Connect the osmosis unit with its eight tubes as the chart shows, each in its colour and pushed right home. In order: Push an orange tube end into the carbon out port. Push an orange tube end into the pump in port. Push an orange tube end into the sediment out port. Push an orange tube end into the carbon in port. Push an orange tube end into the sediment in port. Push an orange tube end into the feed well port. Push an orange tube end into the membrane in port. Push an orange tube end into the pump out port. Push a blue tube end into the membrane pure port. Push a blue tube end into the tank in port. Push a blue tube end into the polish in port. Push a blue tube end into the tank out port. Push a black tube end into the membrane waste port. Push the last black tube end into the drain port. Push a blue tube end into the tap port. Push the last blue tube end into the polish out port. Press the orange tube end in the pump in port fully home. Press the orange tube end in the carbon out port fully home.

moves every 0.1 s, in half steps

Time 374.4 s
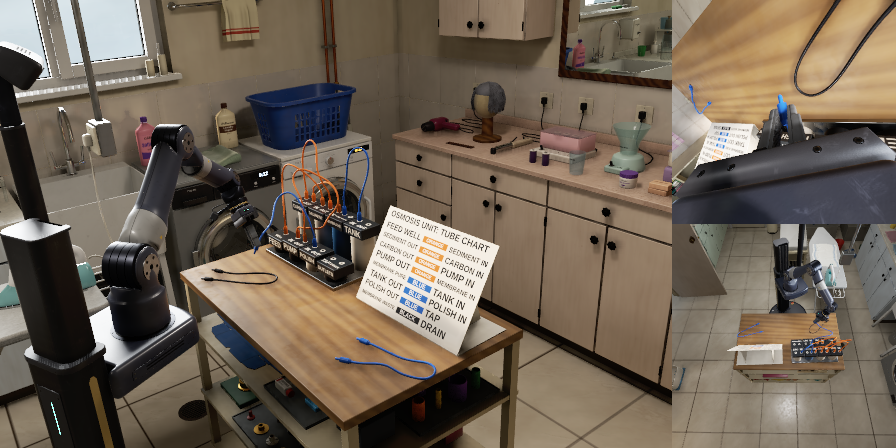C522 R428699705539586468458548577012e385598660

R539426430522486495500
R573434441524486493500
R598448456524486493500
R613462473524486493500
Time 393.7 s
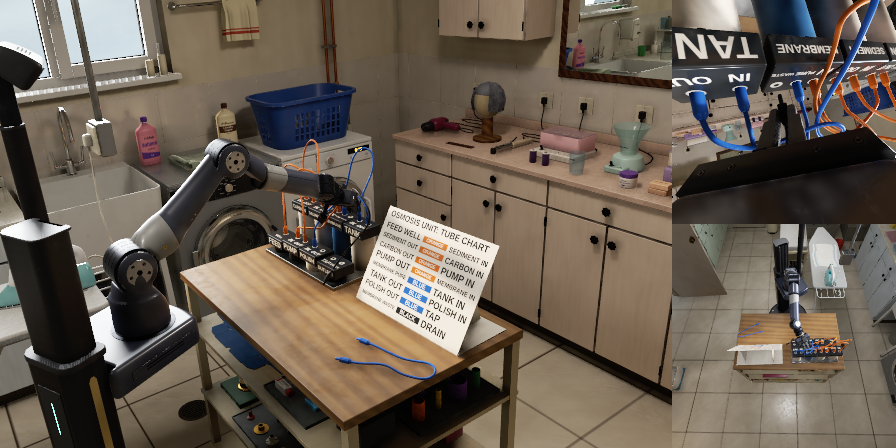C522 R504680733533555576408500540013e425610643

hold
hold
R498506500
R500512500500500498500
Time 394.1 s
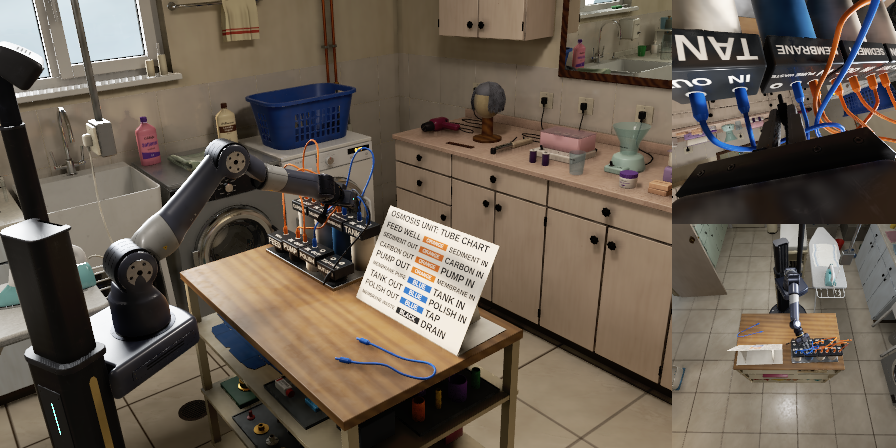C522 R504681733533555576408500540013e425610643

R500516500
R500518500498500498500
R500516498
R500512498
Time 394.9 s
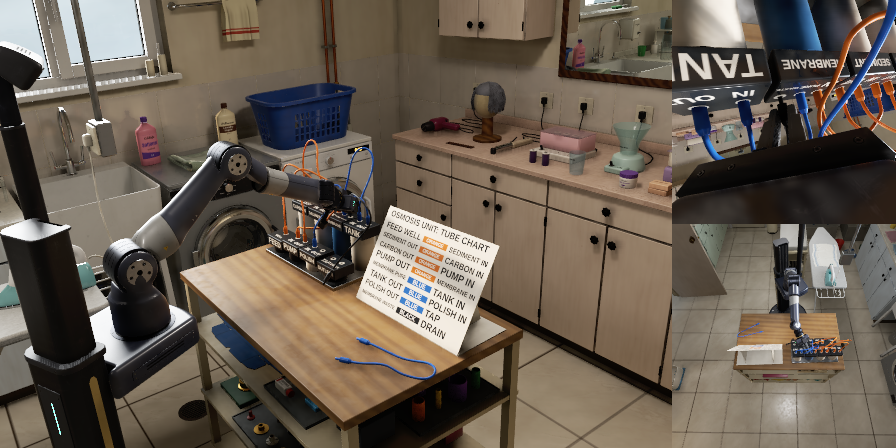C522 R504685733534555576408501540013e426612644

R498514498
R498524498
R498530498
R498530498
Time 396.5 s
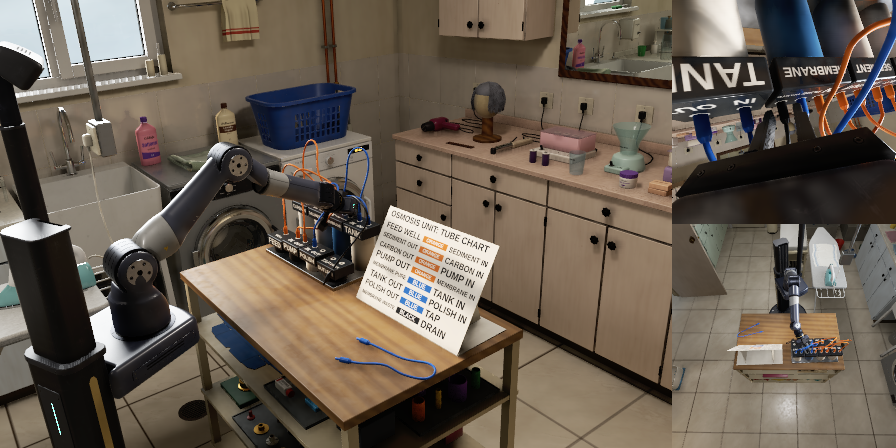C522 R504687733534556576408501540028e426612644

hold
R496498490
R489494478
R472488455
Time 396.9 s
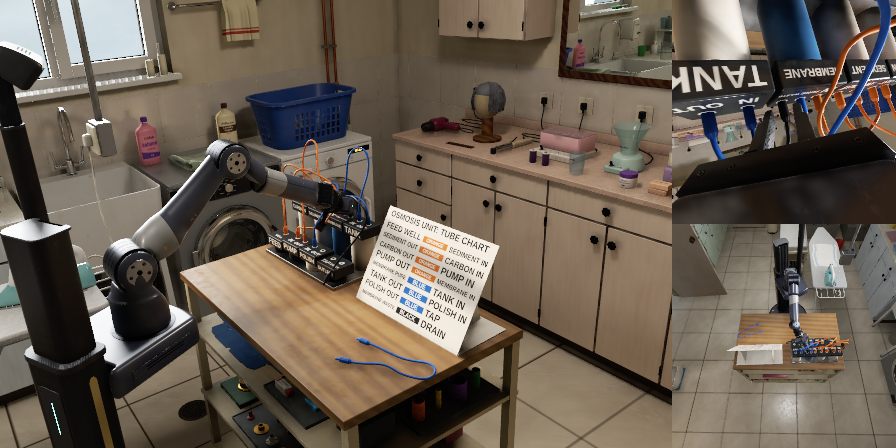C522 R502686729534555576408501540028e425610643

R457484436498502504500
R443480424492506512500
R431484419483508521500
R431492417477510531500
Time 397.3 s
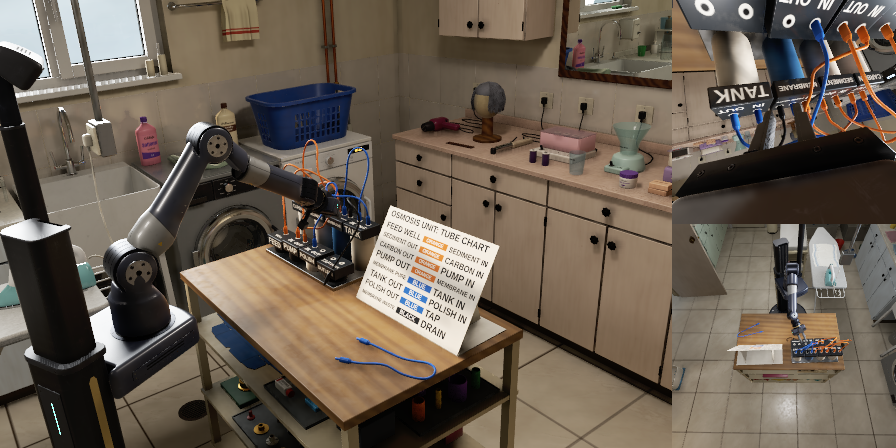C522 R489682713530565570410495544028e417596634

R438500411470514539500
R458514406466518543500
R480530403466518543500
R500546406466518543500
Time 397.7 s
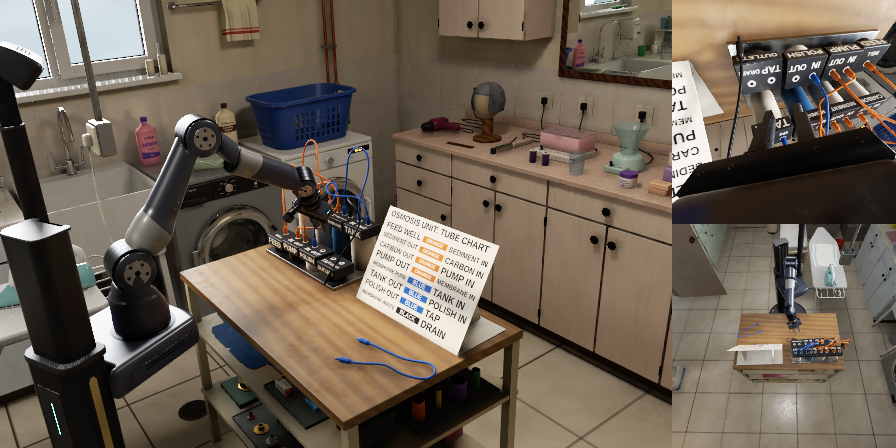C522 R481684695517584552419482556028e412589628

R512558412466518541500
R517566433473514533500
R514568451479510525500
R507552472487506515500
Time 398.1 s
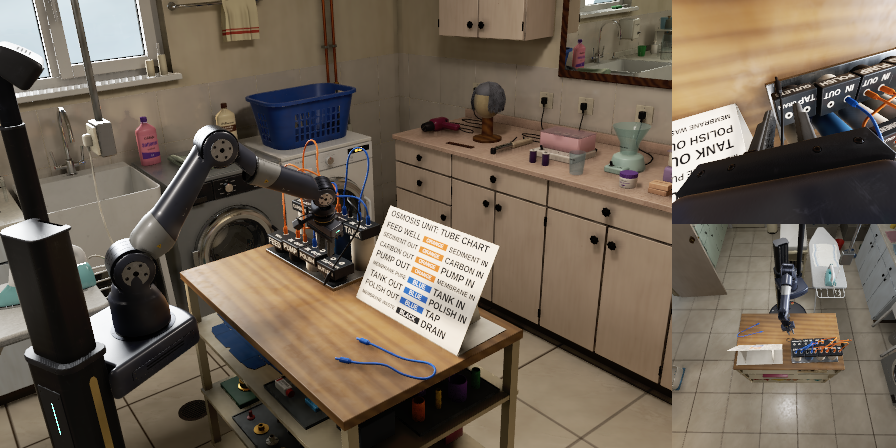C522 R484699679497595532432475569028e422597628

R503534488494502508500
R502516496
hold
hold
R496502498500504496500
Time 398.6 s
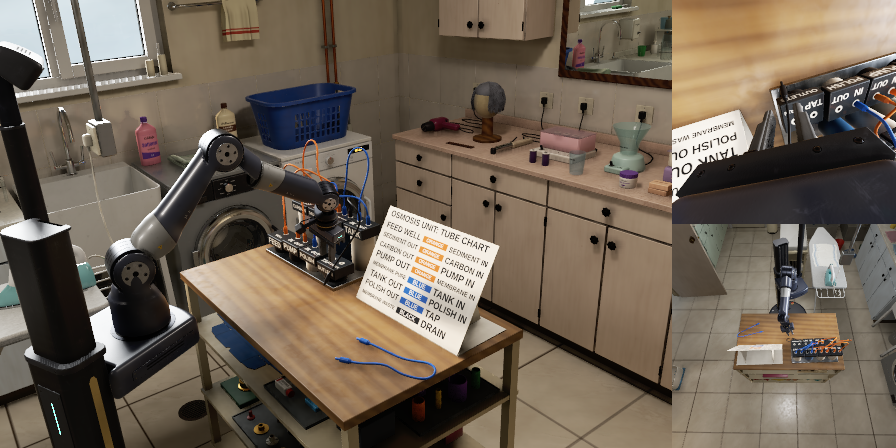C522 R484702679496595530433475570028e425600629

R494502498502506492500
R488502495507506486500
R484504493507508484500
R486502493505508488500
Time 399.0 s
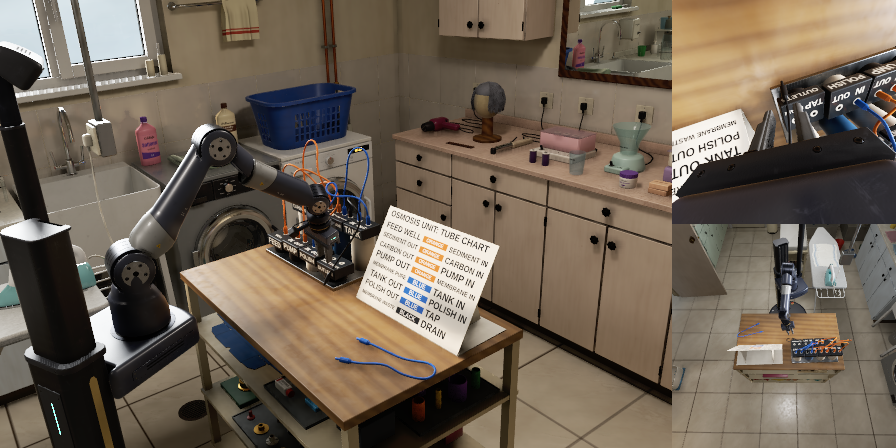C522 R482702678506594534435478573028e420595627

R490502496502504492500
hold
hold
hold
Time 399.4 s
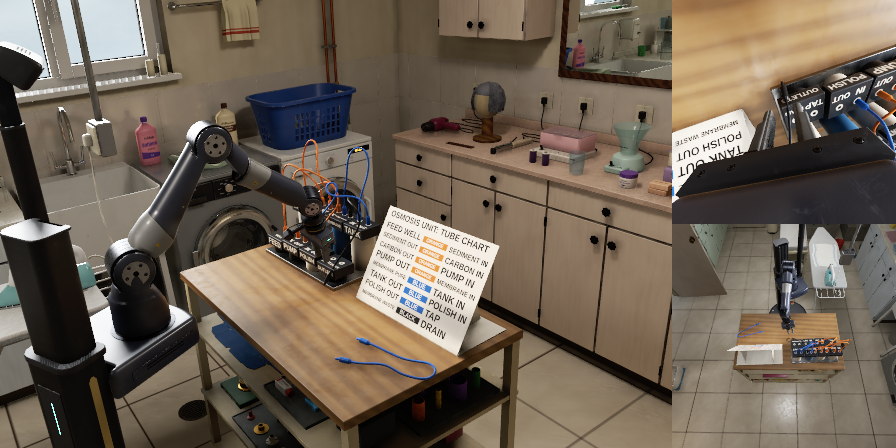C522 R481702677510593534435480573028e418594627

R500516504
R498534508
R497554512500498502500
R497564516
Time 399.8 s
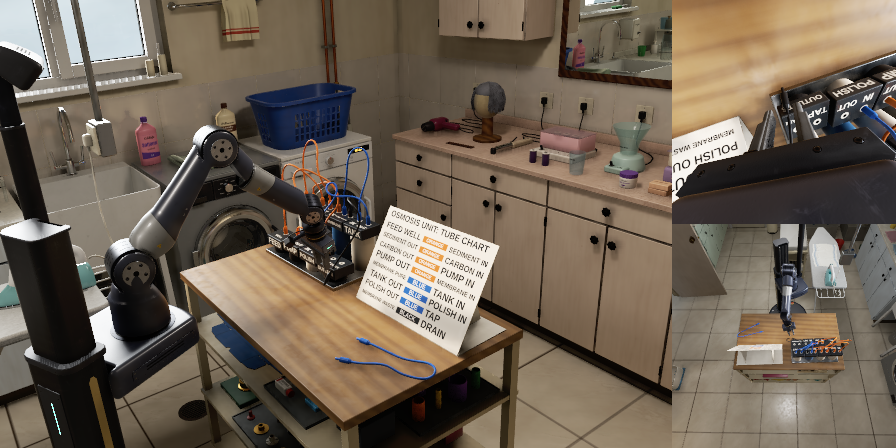C522 R481711679508594534435479573028e421597629

R503562520500500502500
R507554522
R511544522
R509532518
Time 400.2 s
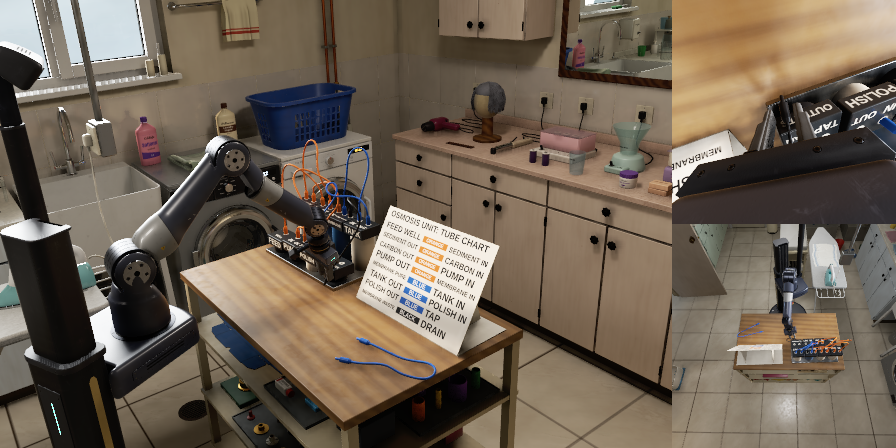C522 R482721684508594534435479573028e427606634

R505520512
R504514508
R502508504
R502504500
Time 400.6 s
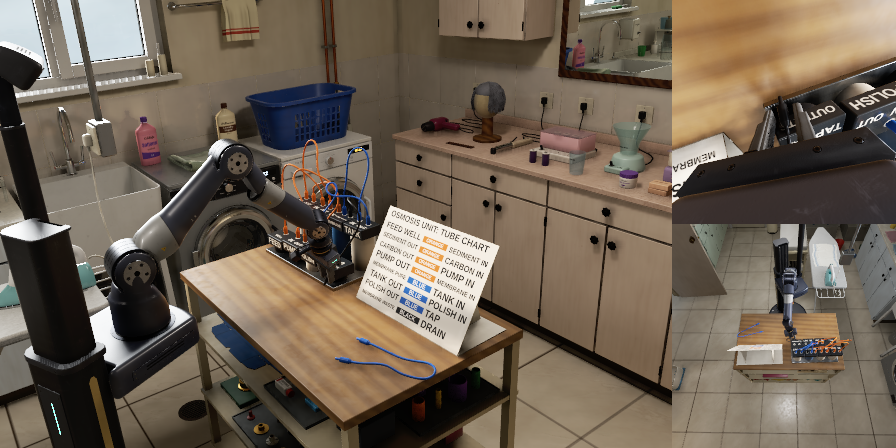C522 R483724686507594534435479573028e429608636

hold
R502500500502498500472
hold
R502502500500500500500
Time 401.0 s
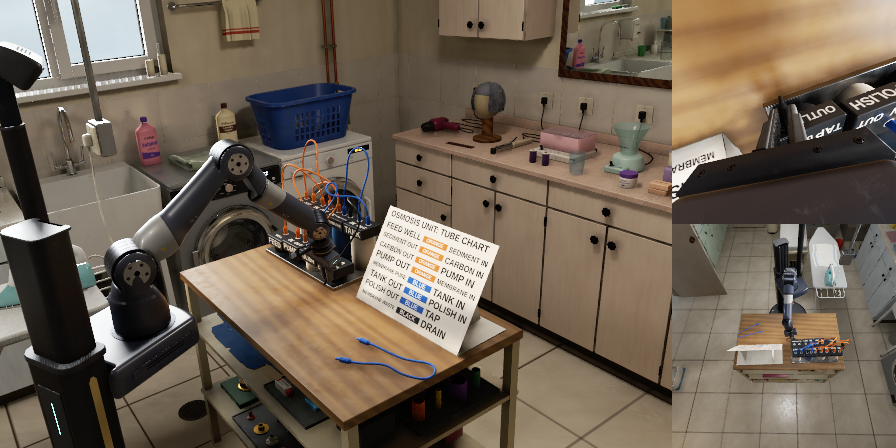C522 R483724686507594535435478572014e429609636

R500502500
hold
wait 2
R498492498500498498500
R498482496502496494500
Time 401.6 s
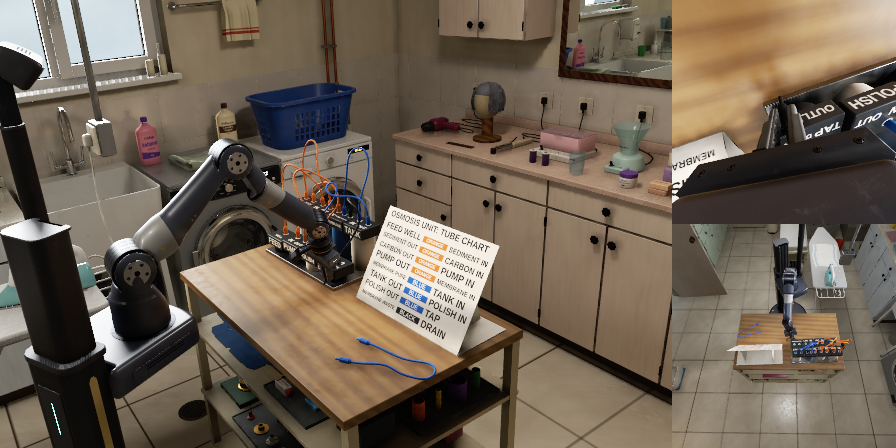C522 R483722686508593535434479572013e428608636

R496462490504492490500
R499444486509486484500
R512430489511478476500
R526428497513472471500
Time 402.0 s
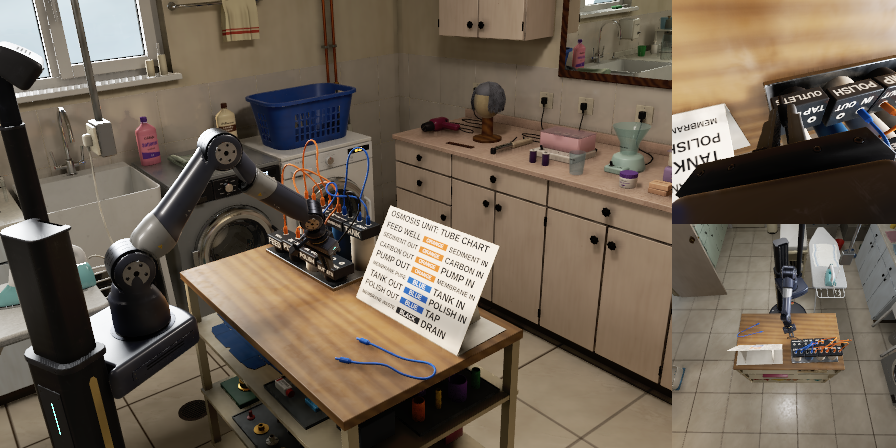C522 R485709684516589543422485561013e423600631

R539444518515468469500
R544470540515470469500
R538496554513476475500
R528512555509482482500
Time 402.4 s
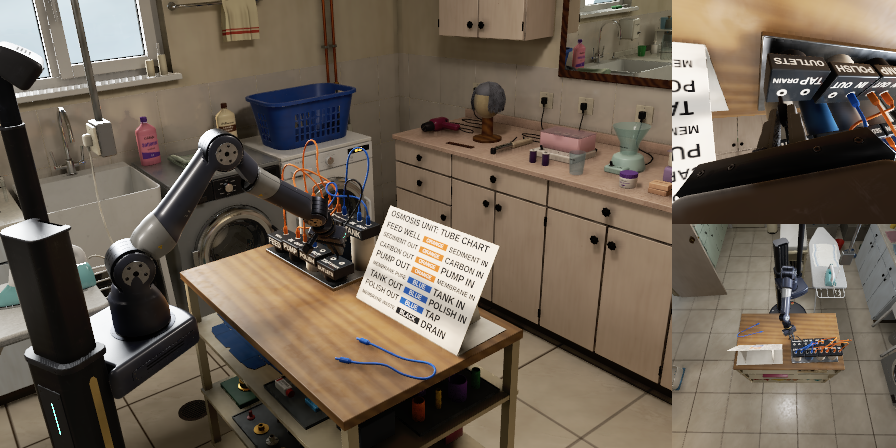C522 R493704692523580555409497542013e424600630

R516518541506490488500
R509512522
R502506508
R500502502500500500500
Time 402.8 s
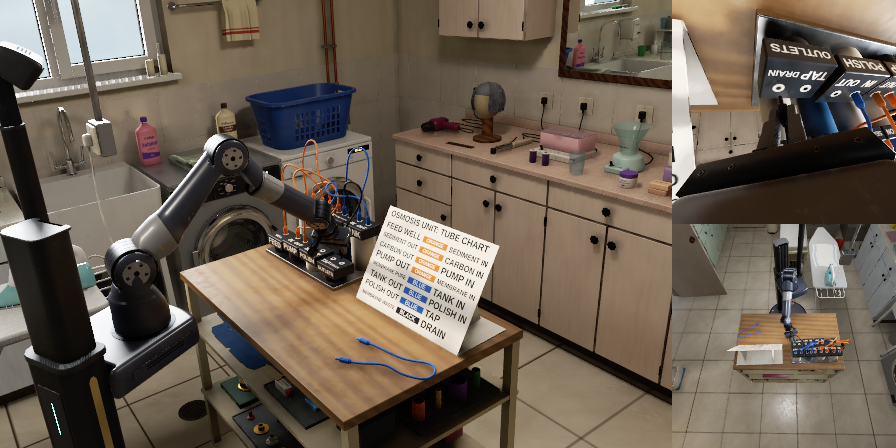C522 R495706697524578558408499540013e427604633

hold
hold
R498506500506500496500
R498512498510500494500
R498516498512498493500
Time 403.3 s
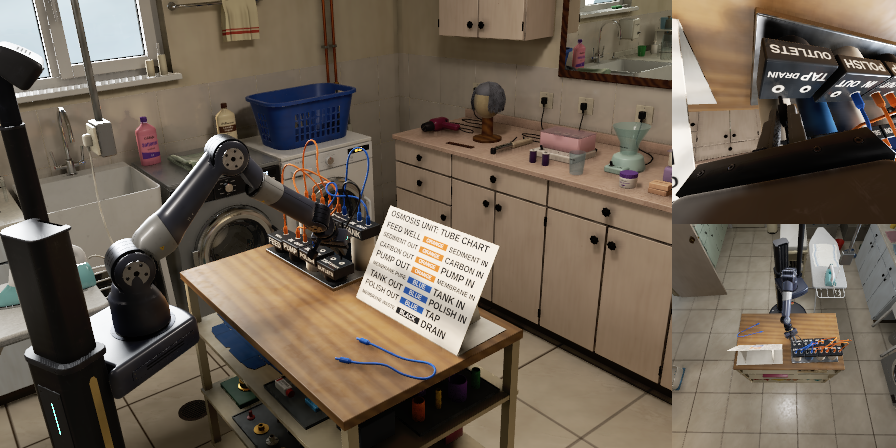C522 R495707697526575561408500540013e427604633

R498516498514500493500
R498518496508502494500
R500516496
R500512500
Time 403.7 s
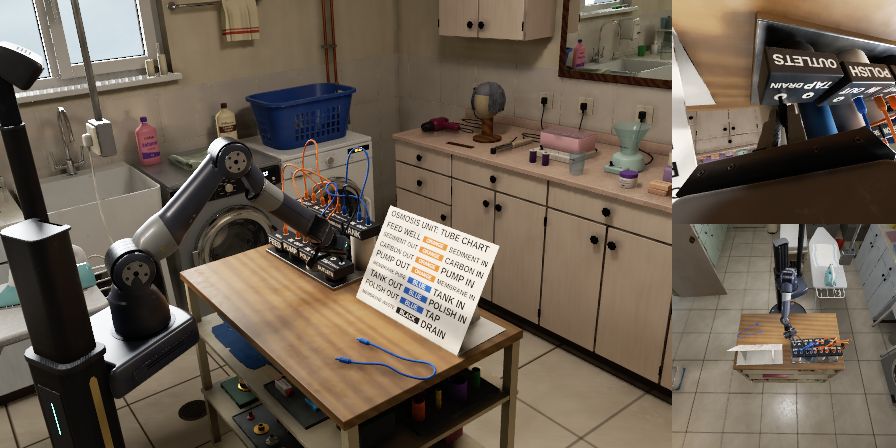C522 R495710697529570565408501540013e429606632

R498508500
R498506498
hold
hold
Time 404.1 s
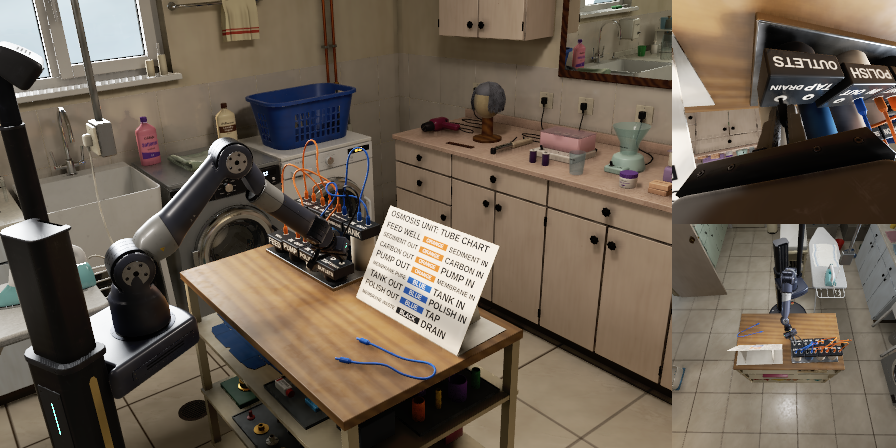C522 R495710697529570565408501540013e429607633

R500514498
R500522498
R498524498
R498524498
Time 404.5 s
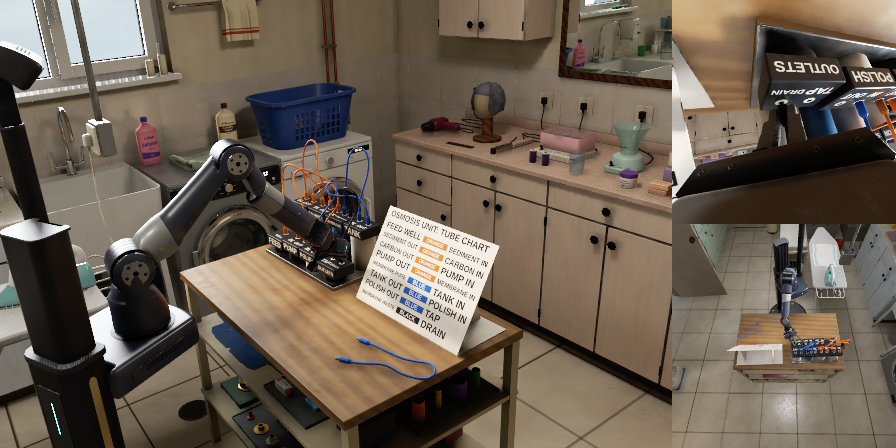C522 R495712697529569566408501540013e430608633

R498524498
hold
R498510498
R498504498
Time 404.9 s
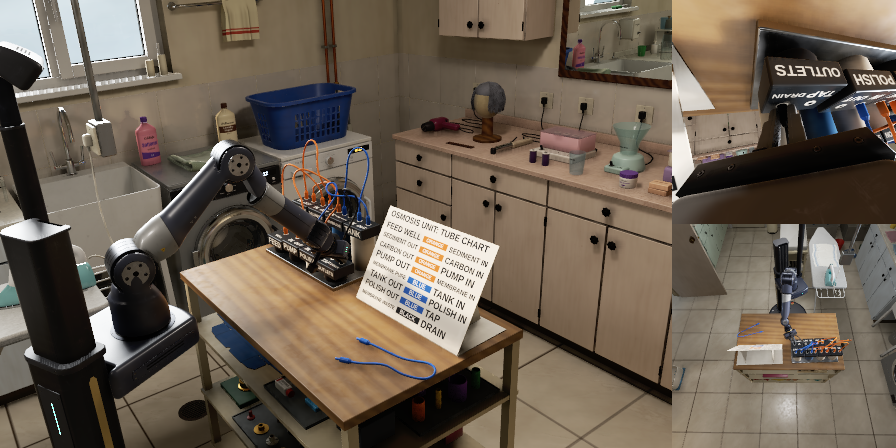C522 R495713697529569566408501540013e430608633

R498500498
R498498498
hold
hold
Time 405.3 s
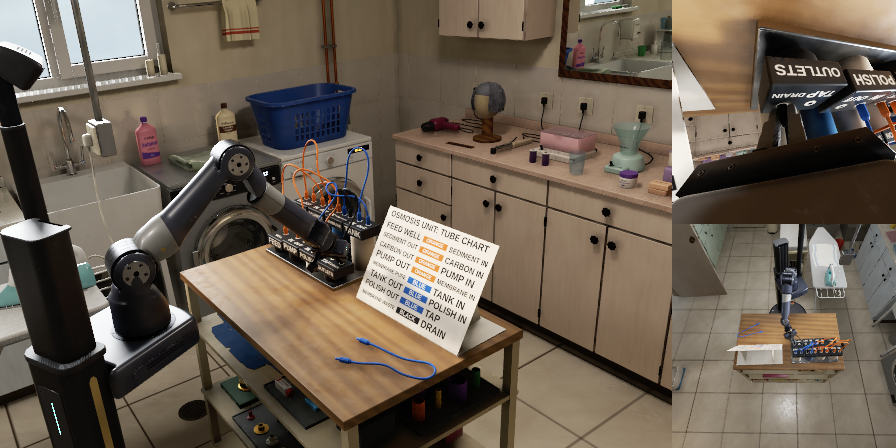C522 R495713697529570565408501540013e430608633

R498498498500500500515
hold
hold
hold
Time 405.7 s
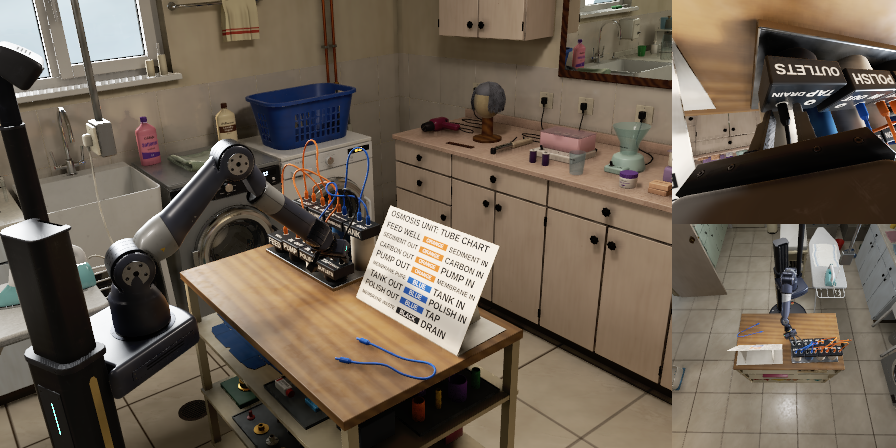C522 R495713697529570565408501540028e430608633

R498500494
R495496486
R485488465
R476478441500500502500
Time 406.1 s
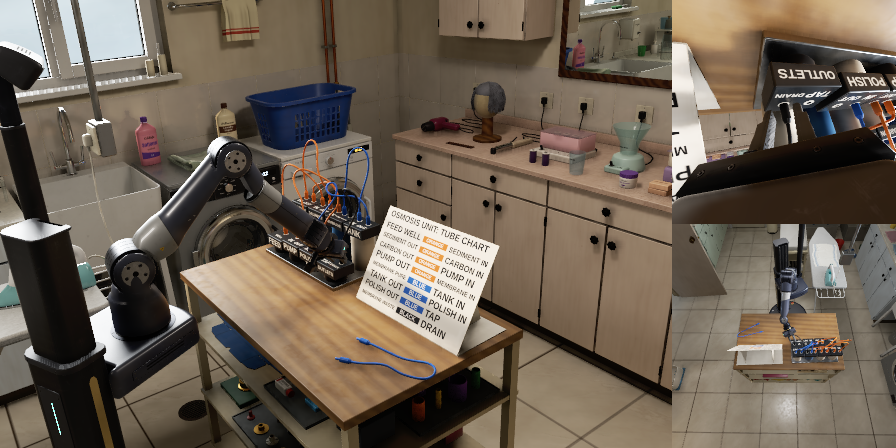C522 R492711691529570565408501540028e429605631

R473474419498506508500
R474478405493516516500
R478488399489524526500
R484496397487532533500
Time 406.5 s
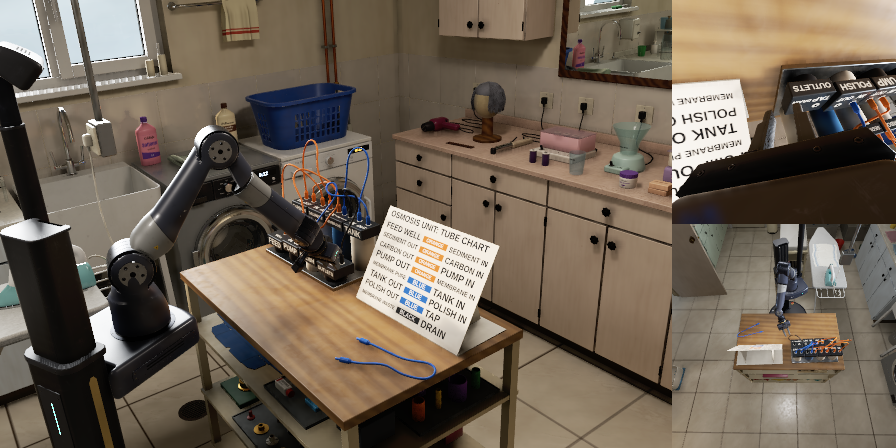C522 R487706671527578557415490552028e424596621

R488502397486536537500
R490506398484538537500
R490510398484538539500
R492508398484538539500
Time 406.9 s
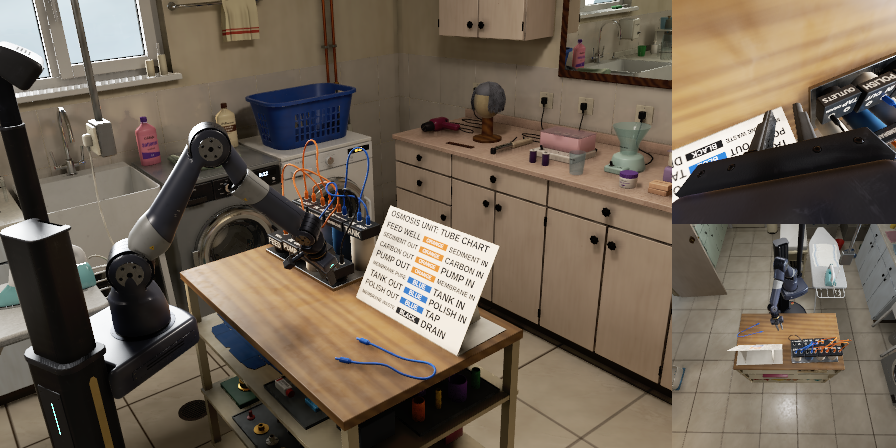C522 R485707649517589542438476575028e422592612

R498508398484538537500
R502510398482538539500
R504512396482538539500
R510510398484538537500
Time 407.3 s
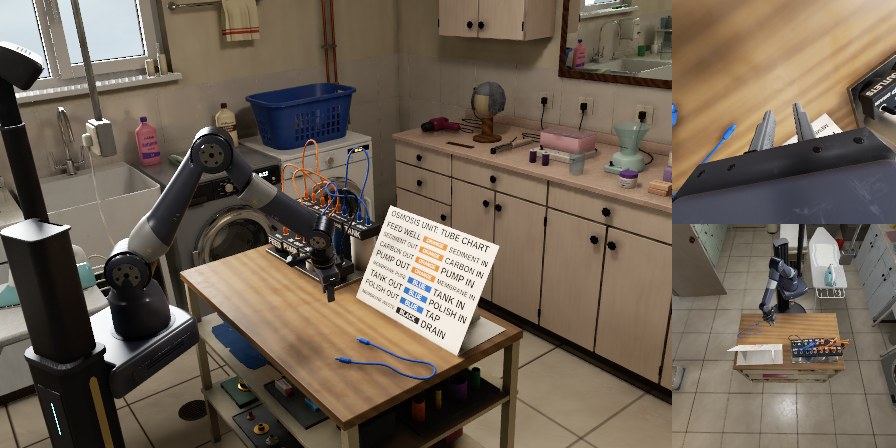C522 R485708626500596529470472591028e425593605

R516510401484538537500
R524512401484538539500
R528512403484536539500
R534512405484536537500
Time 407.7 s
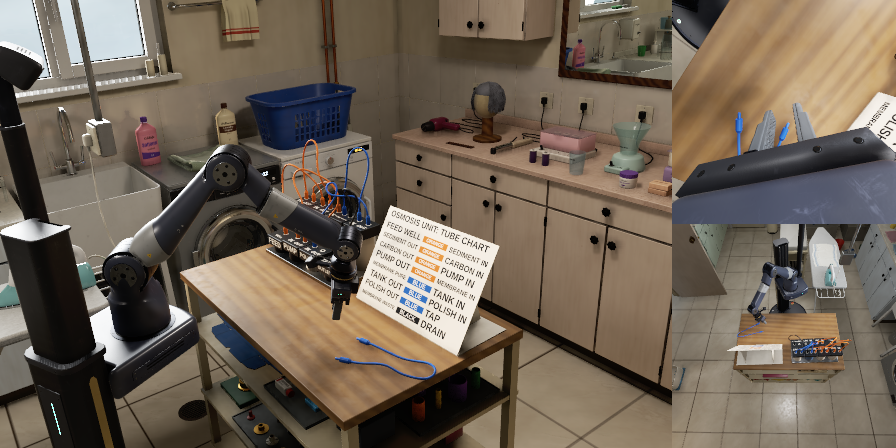C522 R491710604479595521505480598028e434602596

R536516409484536537500
R538520412484536537500
R535530419487534533500
R529540437489526528500
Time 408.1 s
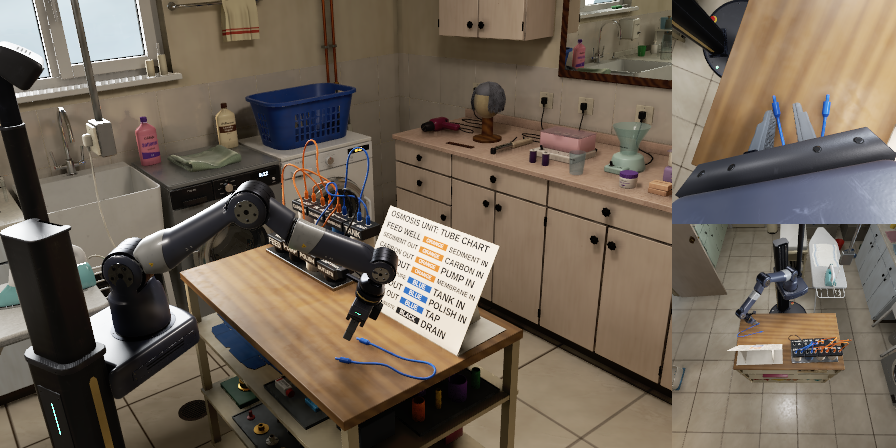C522 R498715586459589520535495594028e447622587

R518542461493516518500
R507536480496508508500
R502522492498504502500
R500510500
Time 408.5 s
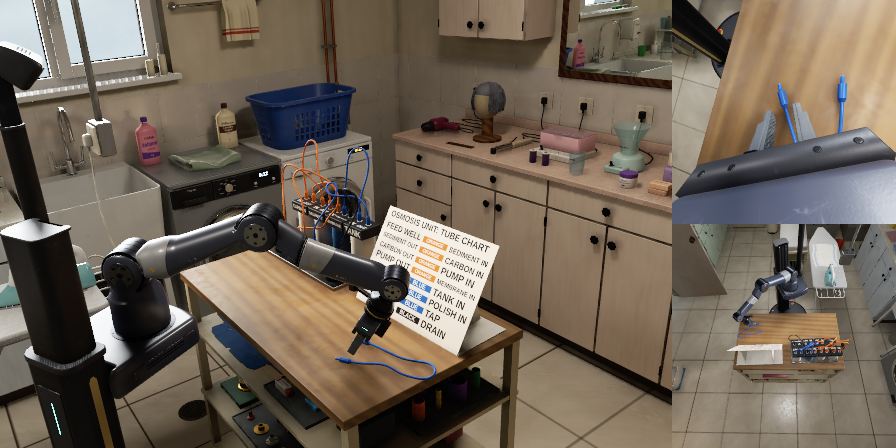C522 R500721582455587520541500591028e451636583

R500504502500500500500
hold
hold
R492508502
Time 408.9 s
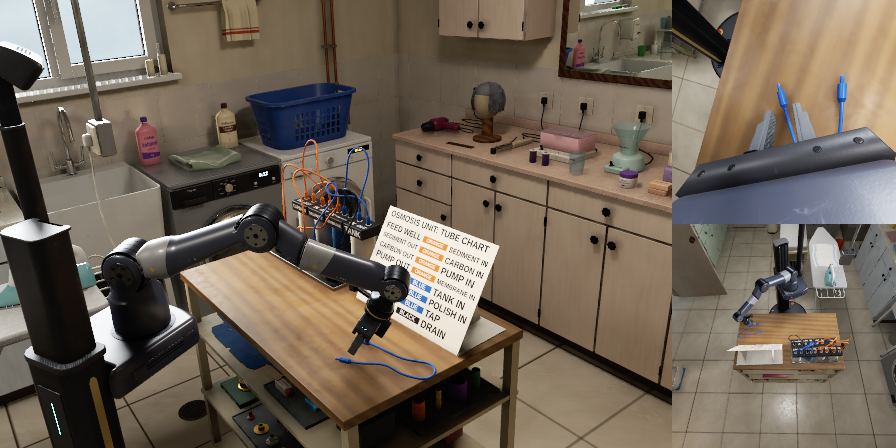C522 R500721582455587520540500591028e451636583

R484518505
R478528509
R476534509
R480532507
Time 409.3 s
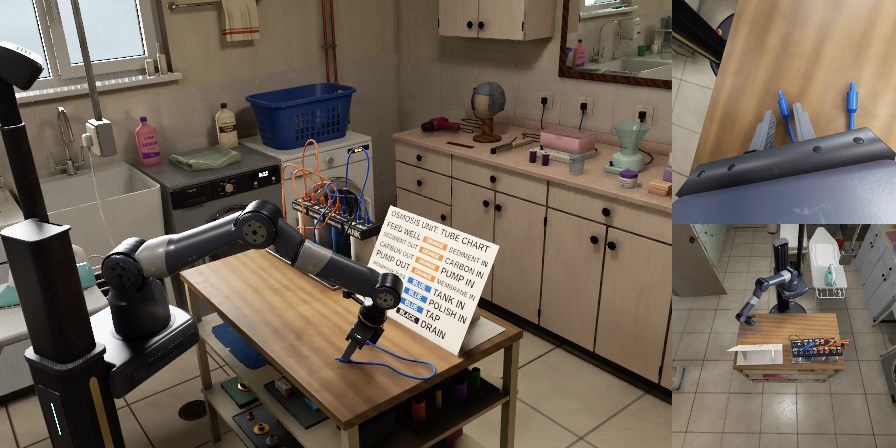C522 R495727584455587520540500591028e451634584

R486528505
R492522504
R494516502
hold
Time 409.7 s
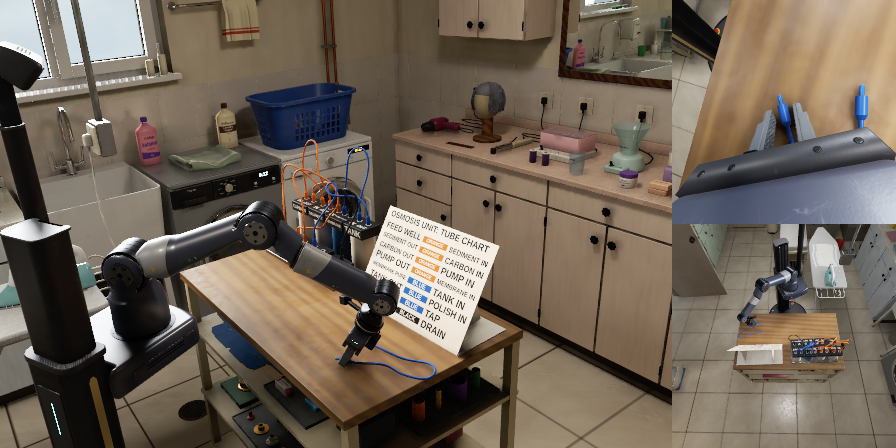C522 R494731585455587520540500592028e451635584

hold
R500502500500500498472
hold
hold
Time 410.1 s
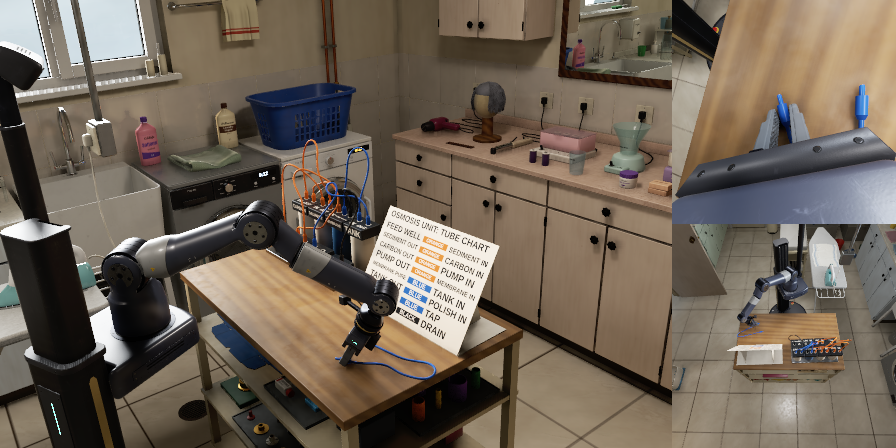C522 R494731585456587520540499592014e451634584

hold
hold
hold
hold
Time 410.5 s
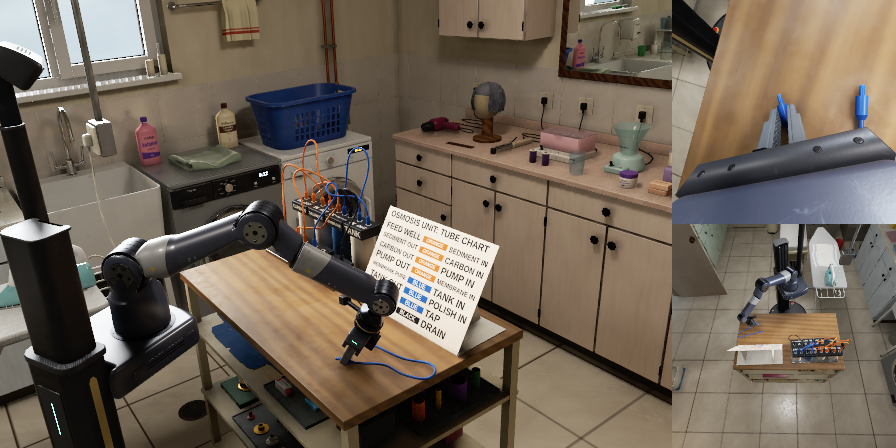C522 R494731585455587520540500592012e451634584

hold
R500492500500498498500
R500478500498498494500
R500456506499496486500
